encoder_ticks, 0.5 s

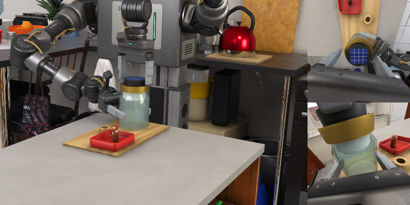R joints 71 9 -116 102 24 -24 -111, 473 192 935, 34 92 -18, 94 -35 0, 93. L joints 125 25 -117 116 -66 24 164, 471 188 1047, 0 0 -100, -24 -97 0, 100. Torso joints 721. Camera 1824 941 1363, -86 -44 -25, -46 89 3
2861,2145,732,3206,2319,1769,783,93,3473,2335,714,3367,1292,2318,3916,100,721

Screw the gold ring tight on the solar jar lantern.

2859,2145,731,3205,2322,1771,778,82,3444,2329,694,3374,1315,2278,3925,100,722
